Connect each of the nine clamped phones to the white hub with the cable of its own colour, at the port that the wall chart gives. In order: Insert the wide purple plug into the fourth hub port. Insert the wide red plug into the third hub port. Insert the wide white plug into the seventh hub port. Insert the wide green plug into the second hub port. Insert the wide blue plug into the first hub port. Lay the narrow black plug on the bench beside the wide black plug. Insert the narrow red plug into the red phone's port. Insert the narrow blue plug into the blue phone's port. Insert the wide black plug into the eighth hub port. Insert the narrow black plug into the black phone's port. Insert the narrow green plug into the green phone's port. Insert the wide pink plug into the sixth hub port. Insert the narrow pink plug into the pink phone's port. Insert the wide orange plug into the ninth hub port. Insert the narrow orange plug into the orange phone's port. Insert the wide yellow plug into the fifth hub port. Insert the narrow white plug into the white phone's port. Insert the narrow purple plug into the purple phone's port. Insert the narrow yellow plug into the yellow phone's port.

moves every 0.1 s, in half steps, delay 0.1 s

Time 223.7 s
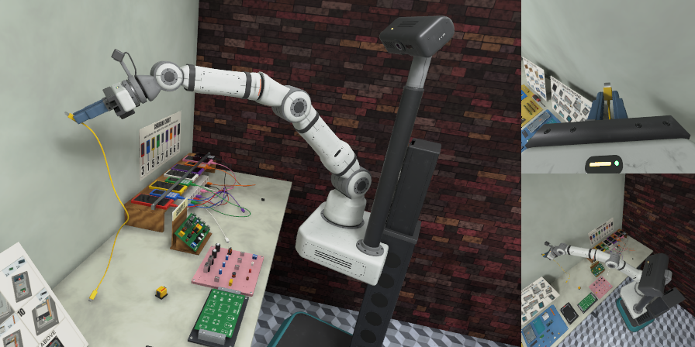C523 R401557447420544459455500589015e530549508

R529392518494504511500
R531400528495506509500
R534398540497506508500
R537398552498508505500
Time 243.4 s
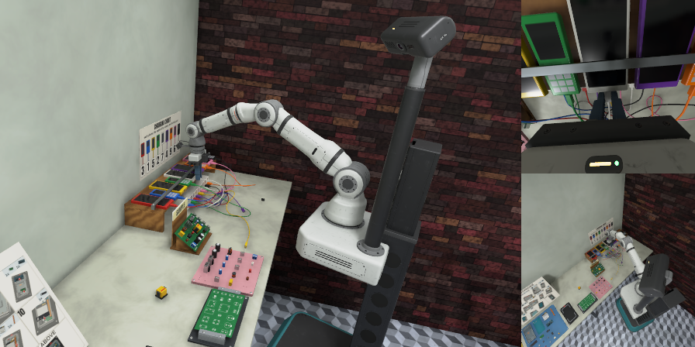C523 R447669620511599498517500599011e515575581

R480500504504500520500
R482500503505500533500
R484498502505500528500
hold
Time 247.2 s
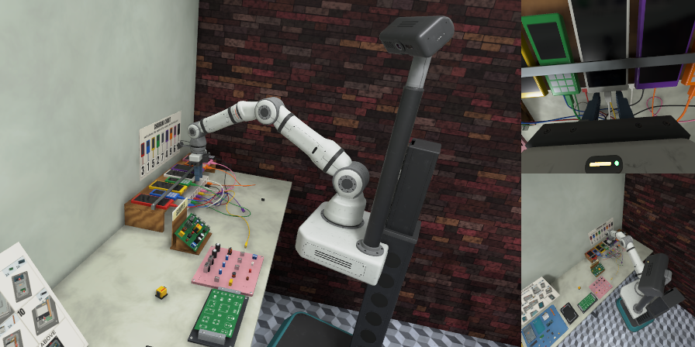C523 R447669619508600499517499599028e517572580

R508476499498498501495
R517454495498492501500
R538438488499470503500
R559446480500444504500
R574462474499422507500
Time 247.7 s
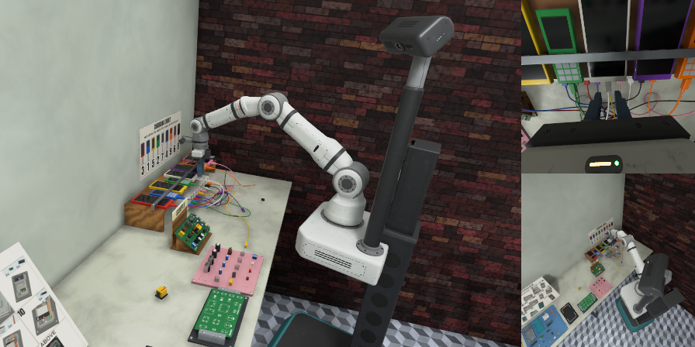C523 R452661618507600499503500600023e523561578

R580482469499412509500
R581500466497408508500
R579508465497406508500
R579512465494406507500
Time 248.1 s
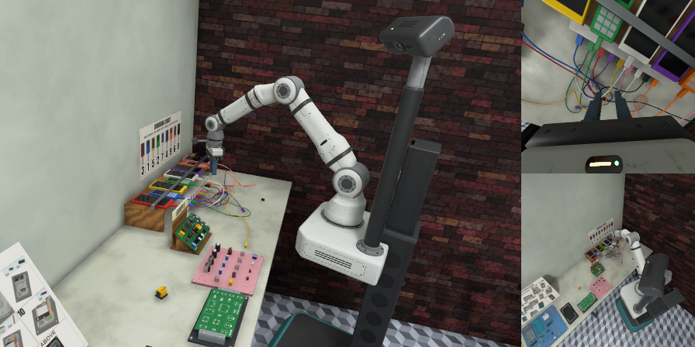C523 R468658612501600500446500584023e535546573

R579516465493406505500
R581520466491406504500
R581526466490406502500
R583532465492406501500
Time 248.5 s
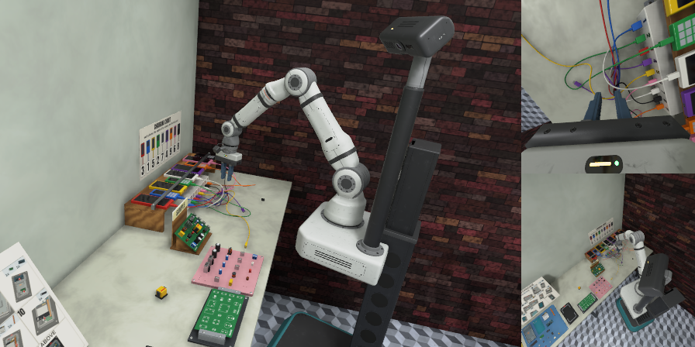C523 R483662604498600494406500534023e543539572

R580540464491408499500
R571552468491416499500
R559560475493432499500
R538558486497458499500
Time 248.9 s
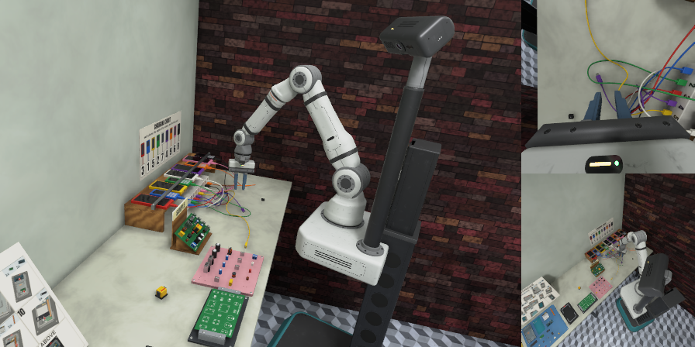C523 R499671598503599488403500474023e544539573

R517548493499482498500
R504528498
hold
R500500500500500500500
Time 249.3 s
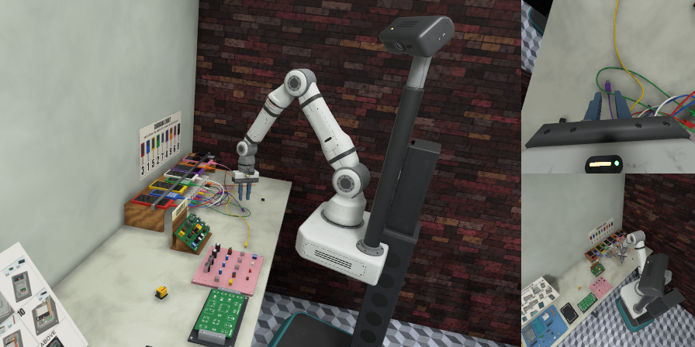C523 R502679596506599488408500462023e541543575

hold
R500500500
R499508507
R494522518501498502500
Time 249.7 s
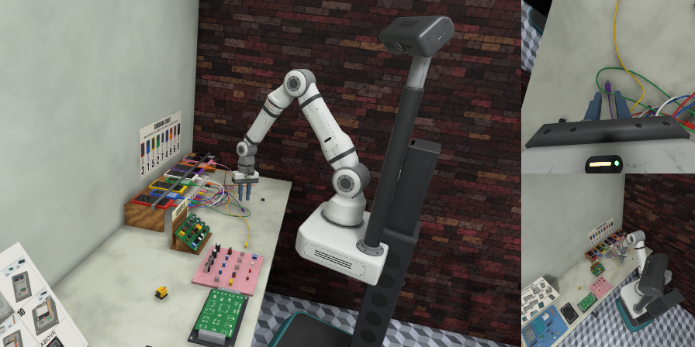C523 R502679596506599488408500462023e540543576

R490538524
R490550524
R494546516
R497536508
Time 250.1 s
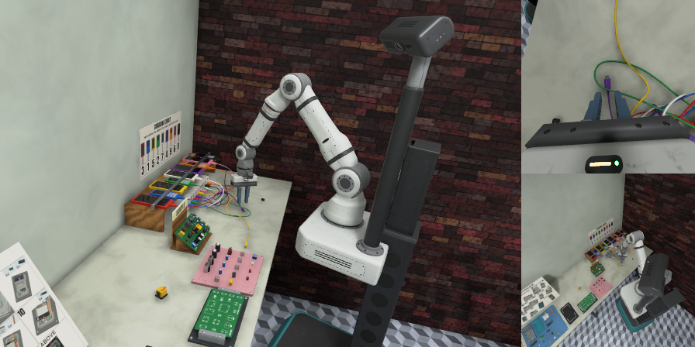C523 R500687601505599488408500461023e536550581

R501524502
R502520499
R504514494
R506508489
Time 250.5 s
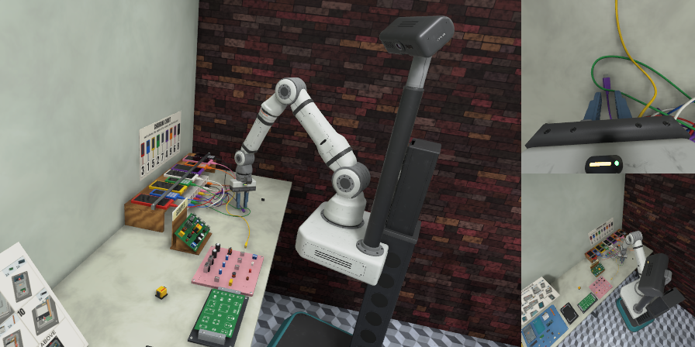C523 R500692601505599488408500461024e534552582

R509504481
R514502477
R514502477
R510500478
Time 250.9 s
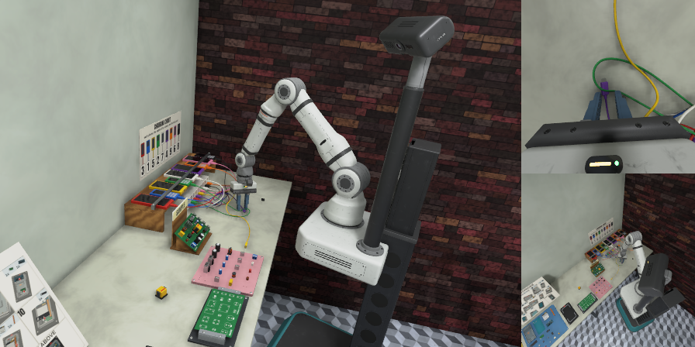C523 R501692598504599488408499461024e534551581

R508500484
hold
hold
hold
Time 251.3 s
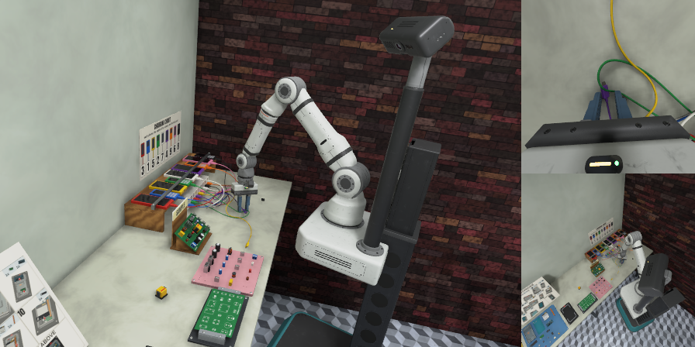C523 R502692595504599488408499461024e534551580

hold
hold
R504502498499498498476
hold
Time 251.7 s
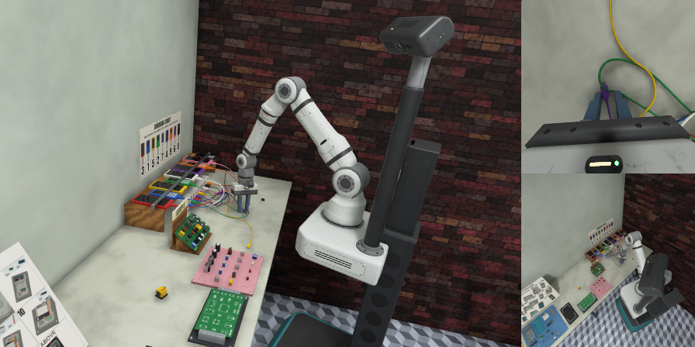C523 R502692595504599488408499461024e534551580

hold
hold
hold
hold
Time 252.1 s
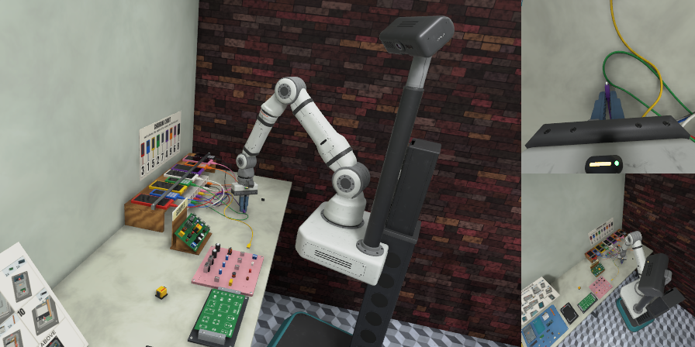C523 R502692595505599488408500461007e534551580

hold
R502500499
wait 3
R500500500500500500517
hold
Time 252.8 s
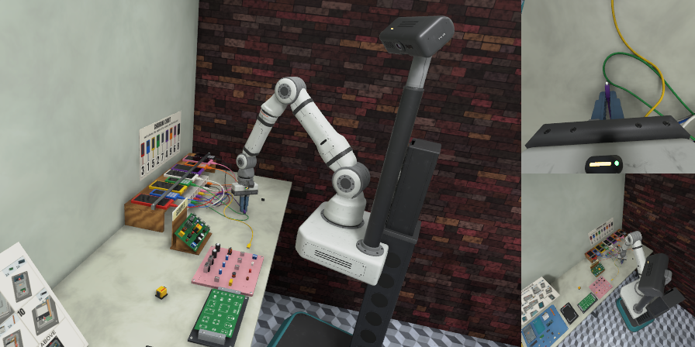C523 R503692595505599488408500460007e534551580

hold
R500500500
hold
hold
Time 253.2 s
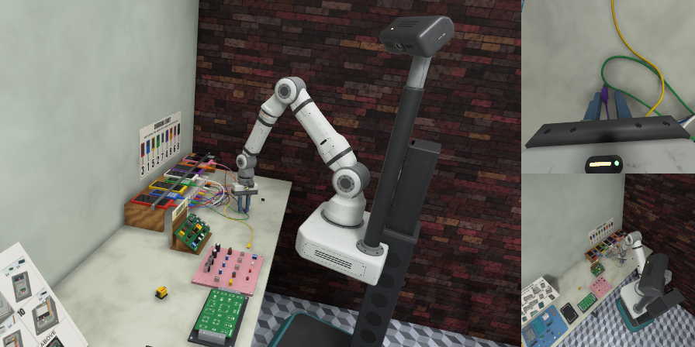C523 R503693595505599488408500460024e533551580

hold
hold
R500484500
R500466500
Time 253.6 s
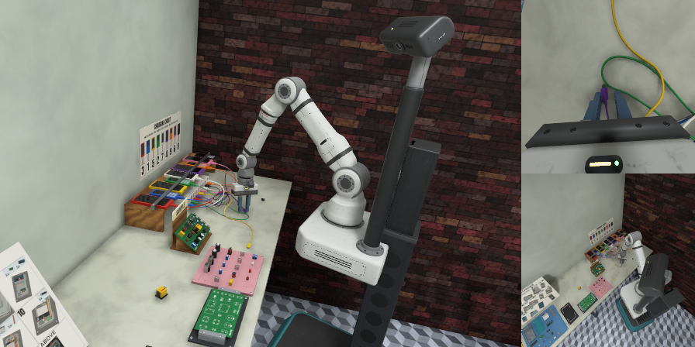C523 R503692595505599488408500460024e534550579

R500448500
R502442499
R502448499
R500462500
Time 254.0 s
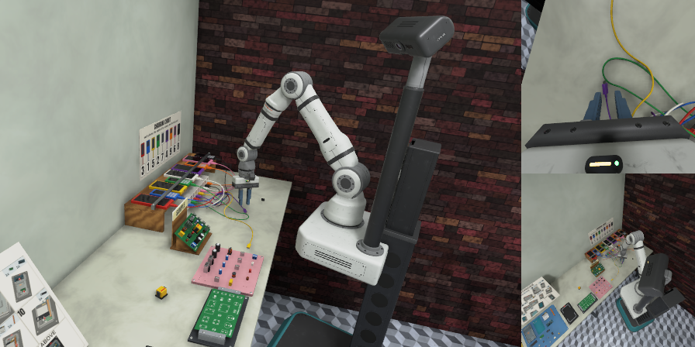C523 R503681595505599488408500460024e540543576

R500480500
hold
hold
hold
R498516512
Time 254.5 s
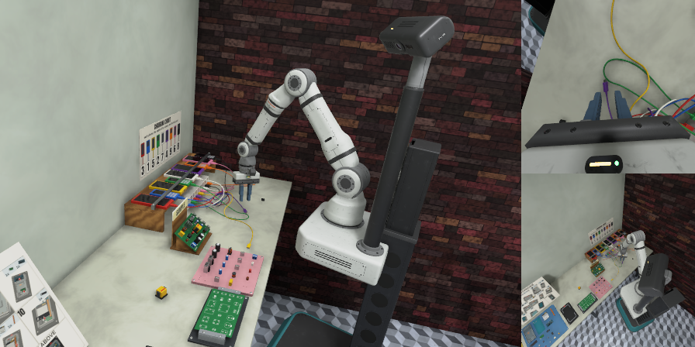C523 R503679595505599488408500460024e541542575

R498532520
R499548524500498500500
R499550518
R500542511
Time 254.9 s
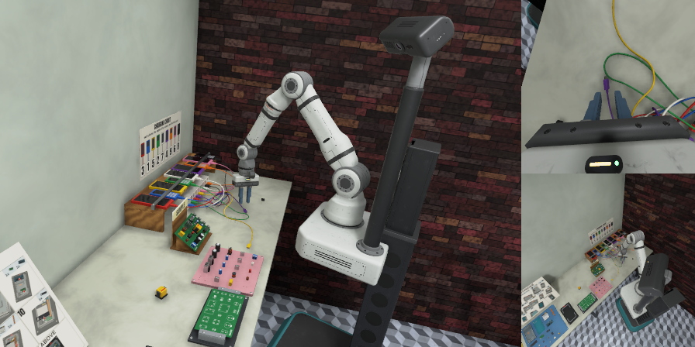C523 R503686599505599488408500460024e537548580

R502532504
R502522499
R503516497
R503508492
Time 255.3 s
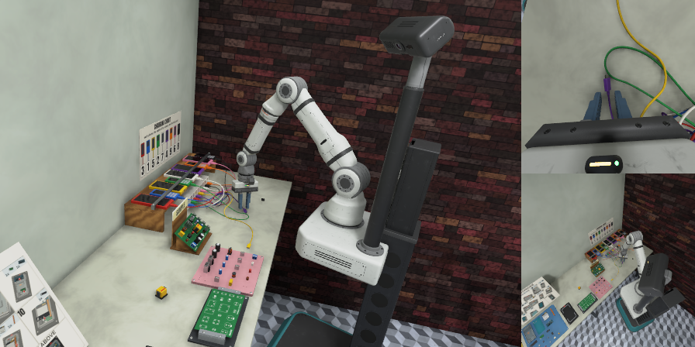C523 R503692599505599488409500460024e534551582

R507504486
R509500479
R510500476
R509500479
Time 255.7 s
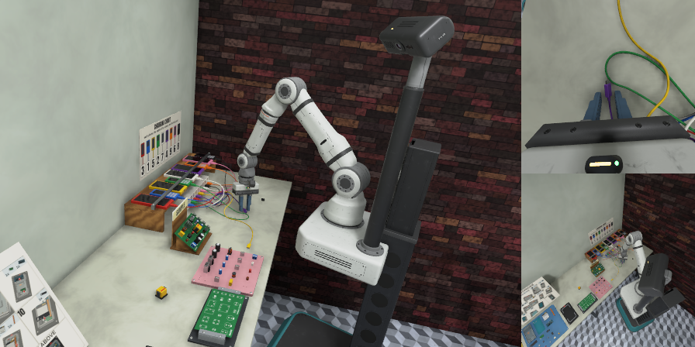C523 R504693597505599488409500460024e534551580

R508500484
hold
hold
hold
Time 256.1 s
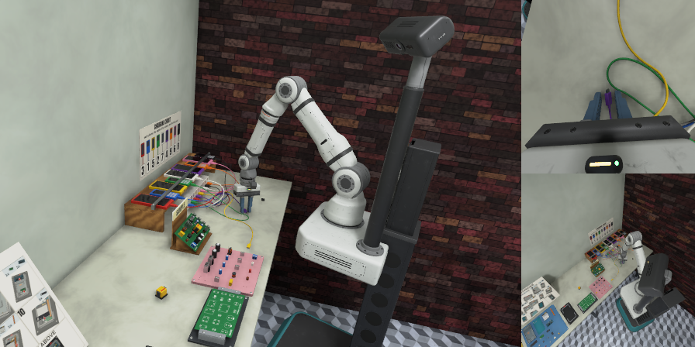C523 R505693594505599488408500460024e534550579

R500500500500500500476
hold
hold
R502500499
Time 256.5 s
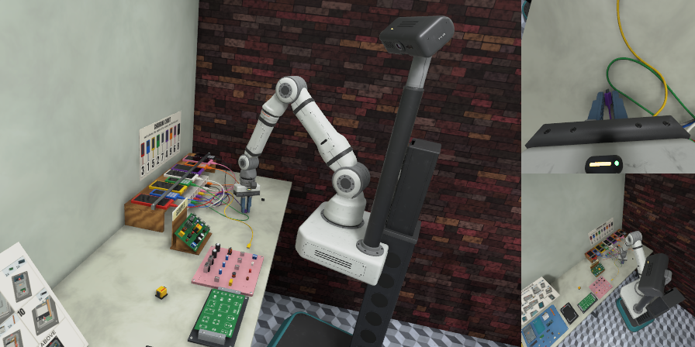C523 R505693594505599488408500460011e534550579

hold
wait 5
R500500500500500500517
hold
hold
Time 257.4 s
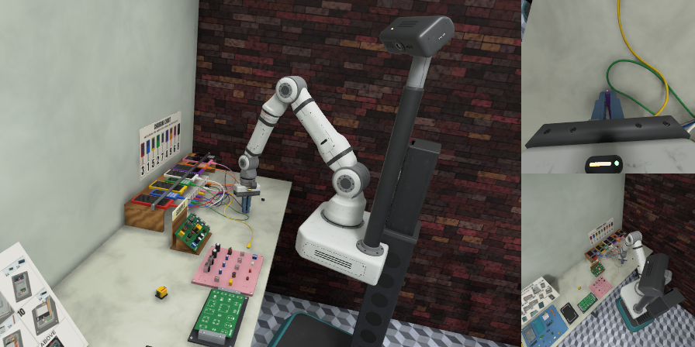C523 R505693594505599488408500460007e534550579

hold
hold
hold
hold
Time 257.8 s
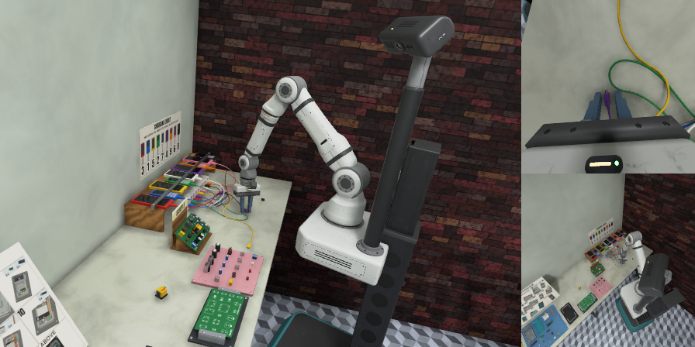C523 R505693594505599488409500460024e534550579

hold
hold
R500484500
R500466500
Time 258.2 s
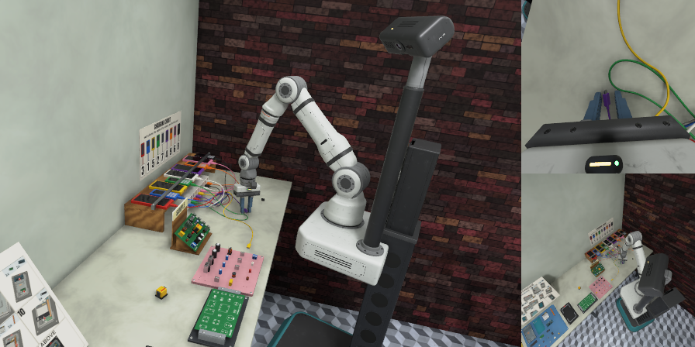C523 R505693594505599488409500460024e535549579

R500448500
R502442499
R500448500
R500462500
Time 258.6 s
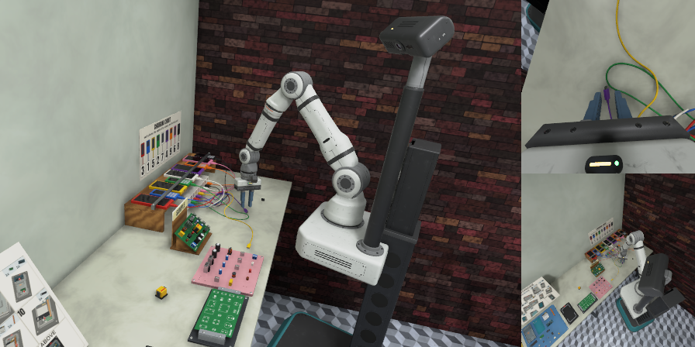C523 R505683594505599488408500460024e541542575

R500480500
hold
hold
hold
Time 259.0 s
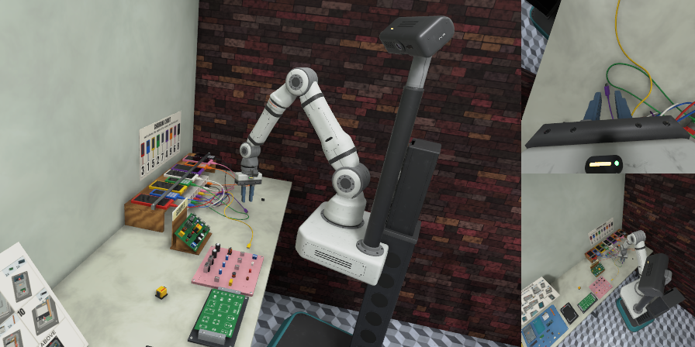C523 R505679594505599488408500460024e542541574

R495516515500498500500
R490532528500496500500
R489548535499496498500
R490548528500496500500
R495540515
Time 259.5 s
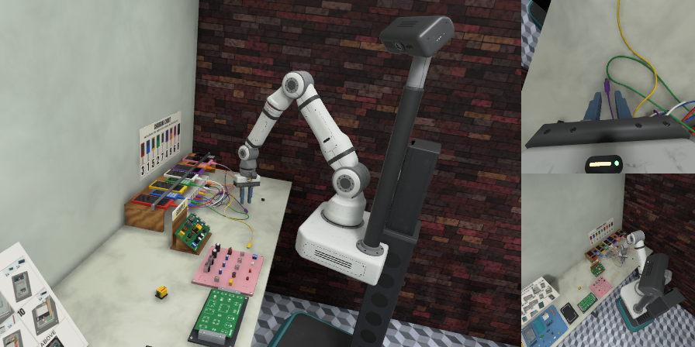C523 R504686599506599488409500458024e537548580

R498530505
R502522499
R503516497
R505510491
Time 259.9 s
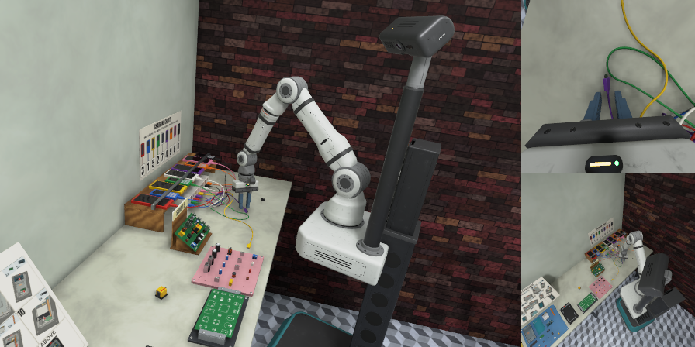C523 R503692600506599488410500457024e535551582

R507504486
R509500481
R510498478
R509500479
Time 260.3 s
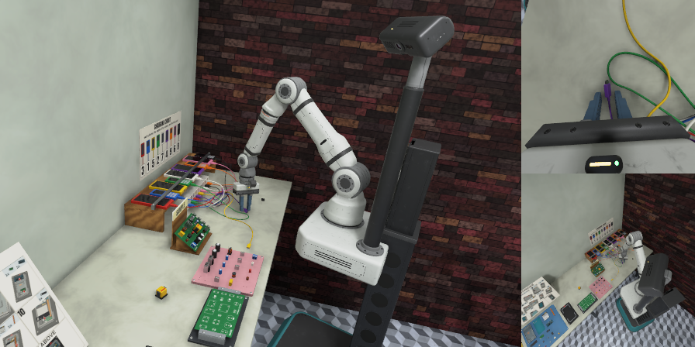C523 R505693597505599488410500457024e535550581

R508500484
R505500491
hold
hold
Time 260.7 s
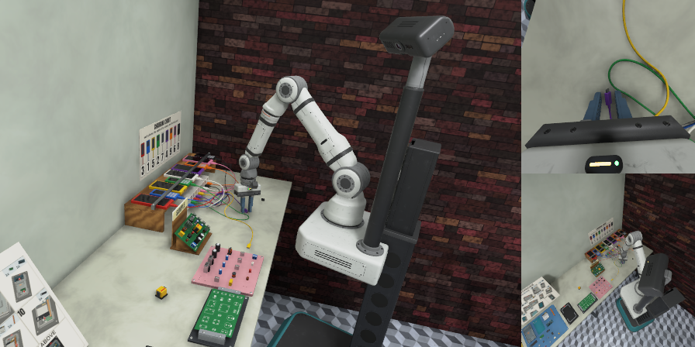C523 R506693594505599488410500457024e535550580

R500500500499500498476
hold
hold
hold
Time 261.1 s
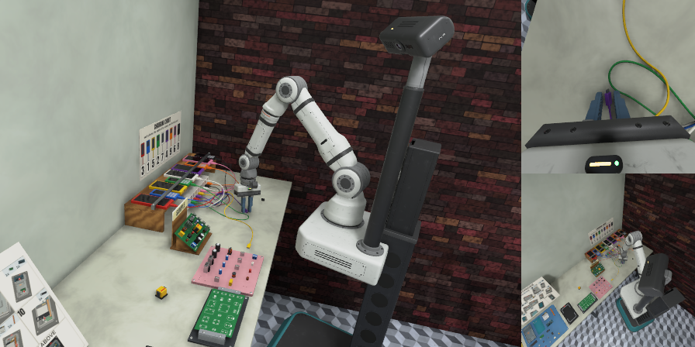C523 R506692594506599488410500457011e534550580

hold
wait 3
R502500499500500500517
hold
hold
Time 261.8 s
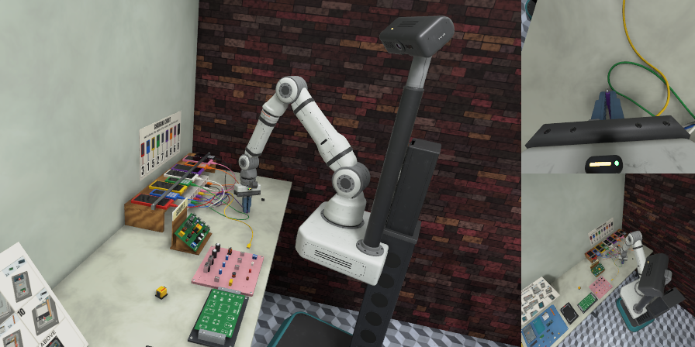C523 R506693594506599488410500457010e534550580

hold
hold
hold
hold
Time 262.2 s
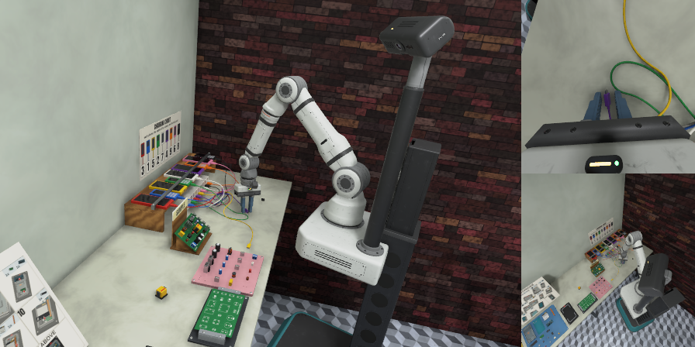C523 R506693594506599488410500457024e534550580

hold
R498498501
R500484500
R500466500
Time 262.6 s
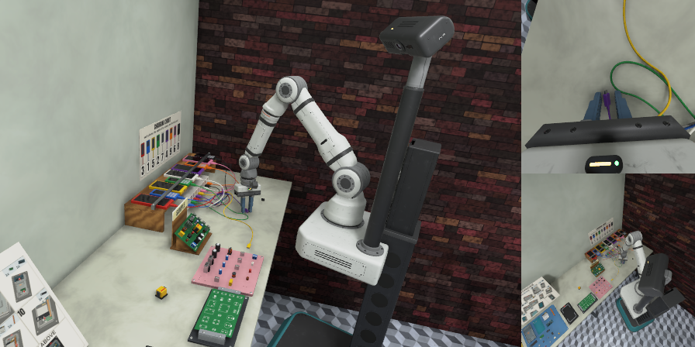C523 R506692594506599488410500457024e535549579

R500448500
R500442500
R500450500
R499462498
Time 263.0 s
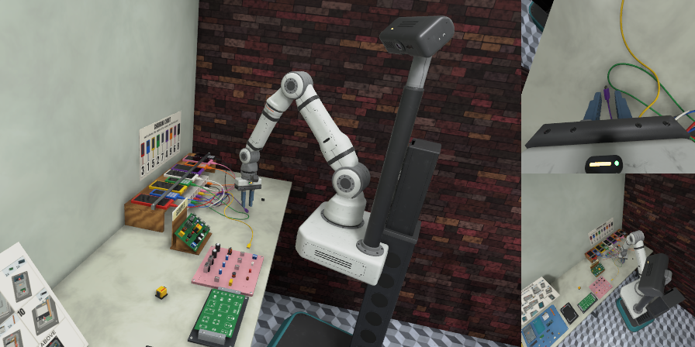C523 R506682594506599488410500457024e541543576

R499480498
hold
hold
R496516517500498500500
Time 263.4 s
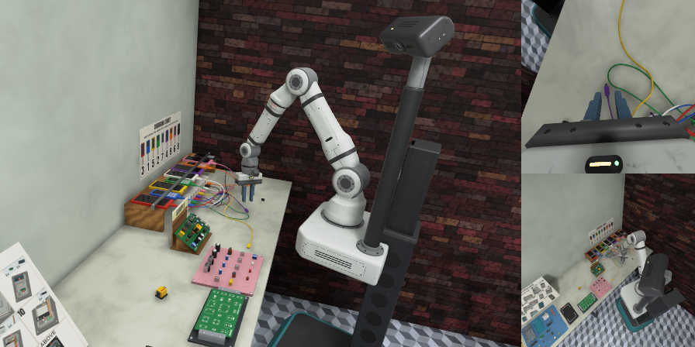C523 R506679594506599488410500457024e542541575

R491532530501496502500
R489548535500494500500
R490548528
R496542517
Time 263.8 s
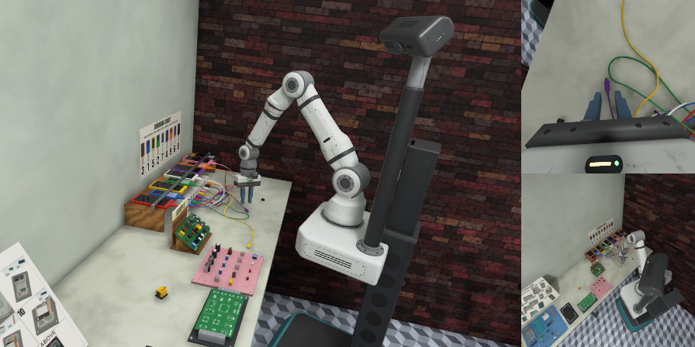C523 R504686599506599488411500454024e537548580

R499530507
R502522499
R503516497
R505510491
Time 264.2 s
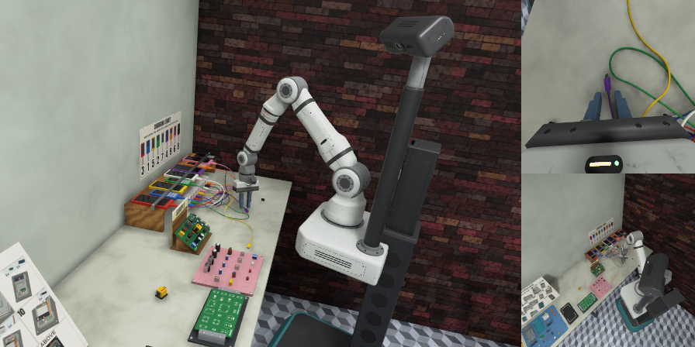C523 R504692601506599488411500454024e535551582

R507504486
R509500481
R510498478
R511498480
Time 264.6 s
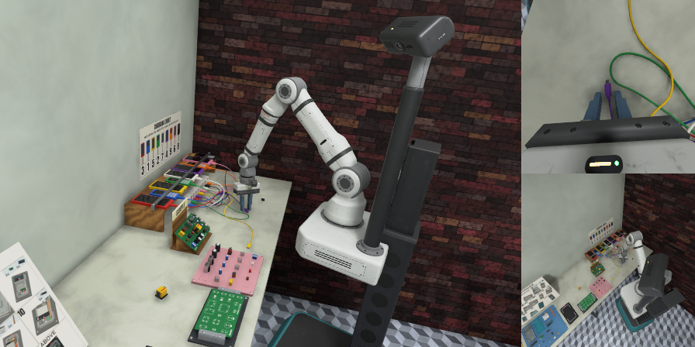C523 R505693598506599488411500454024e535551581

R510500483
hold
hold
hold
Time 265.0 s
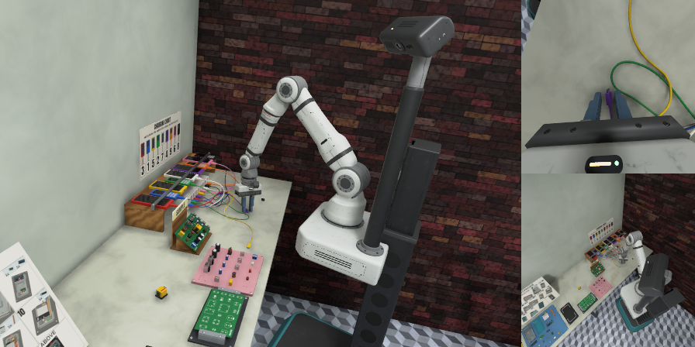C523 R507693595506599488411500454024e535550580

R500500500500500500476
hold
hold
R502500499
hold
